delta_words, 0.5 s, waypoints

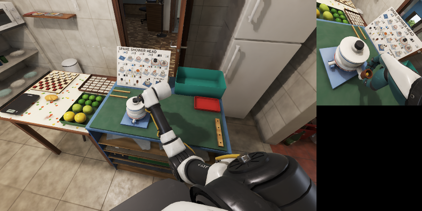R -41 577 529, -1 100 -1, -39 0 92, 27, tips 14 24 124, 24 66 125, 6 66 126, -10 41 66, -21 39 60. Base. Camera 701, 0 74 68, 100 0 0

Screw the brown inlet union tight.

R left 1 near 1 cw 61 close 17t501515497i499494498m500494497r500500496l501500497 B500500500
